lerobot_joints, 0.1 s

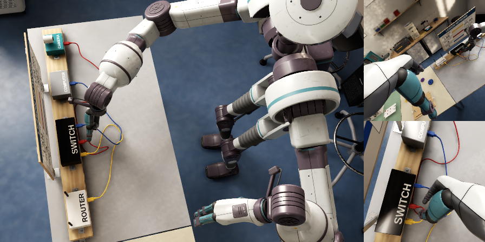R joints 74 17 -68 80 57 -85 158, 772 90 75, 21 69 -69, -11 -69 -72, 10, tips 22 37 153, 24 80 155, 9 54 93. L joints 0 69 68 129 88 -108 21, 373 535 526, 0 0 -100, -100 0 0, 119, tips 21 14 152, 30 -130 154, 6 -130 154. Torso joints 524. Base. Camera 662 674 1711, -16 -35 -92, -98 13 12
{"right_j1.pos": 73.8, "right_j2.pos": 17.3, "right_j3.pos": -67.7, "right_j4.pos": 79.8, "right_j5.pos": 57.3, "right_j6.pos": -84.7, "right_j7.pos": 157.7, "right_grip.pos": 8, "right_thumb_x.pos": 21.6, "right_thumb_y.pos": 36.6, "right_thumb_z.pos": 153.4, "right_index_x.pos": 23.5, "right_index_y.pos": 79.7, "right_index_z.pos": 155.4, "right_middle_x.pos": 8.7, "right_middle_y.pos": 54.0, "right_middle_z.pos": 93.1, "left_j1.pos": 0.5, "left_j2.pos": 68.8, "left_j3.pos": 67.8, "left_j4.pos": 129.3, "left_j5.pos": 88.4, "left_j6.pos": -107.7, "left_j7.pos": 20.6, "left_grip.pos": 100, "left_thumb_x.pos": 21.4, "left_thumb_y.pos": 13.6, "left_thumb_z.pos": 151.9, "left_index_x.pos": 29.9, "left_index_y.pos": -129.6, "left_index_z.pos": 153.6, "left_middle_x.pos": 5.8, "left_middle_y.pos": -130.1, "left_middle_z.pos": 154.5, "t1.pos": 524.1, "forward.pos": 0.0, "left.pos": 0.0, "turn_left.pos": 0.0}

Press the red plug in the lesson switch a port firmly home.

{"right_j1.pos": 74.6, "right_j2.pos": 20.4, "right_j3.pos": -67.0, "right_j4.pos": 85.9, "right_j5.pos": 59.0, "right_j6.pos": -87.6, "right_j7.pos": 159.2, "right_grip.pos": 8, "right_thumb_x.pos": 21.7, "right_thumb_y.pos": 36.2, "right_thumb_z.pos": 153.9, "right_index_x.pos": 23.5, "right_index_y.pos": 79.5, "right_index_z.pos": 155.4, "right_middle_x.pos": 8.7, "right_middle_y.pos": 54.0, "right_middle_z.pos": 93.2, "left_j1.pos": 0.4, "left_j2.pos": 68.8, "left_j3.pos": 67.8, "left_j4.pos": 129.3, "left_j5.pos": 88.4, "left_j6.pos": -107.8, "left_j7.pos": 20.6, "left_grip.pos": 100, "left_thumb_x.pos": 21.4, "left_thumb_y.pos": 13.6, "left_thumb_z.pos": 151.9, "left_index_x.pos": 29.9, "left_index_y.pos": -129.6, "left_index_z.pos": 153.6, "left_middle_x.pos": 5.8, "left_middle_y.pos": -130.1, "left_middle_z.pos": 154.5, "t1.pos": 524.3, "forward.pos": 0.1, "left.pos": 0.0, "turn_left.pos": 0.0}
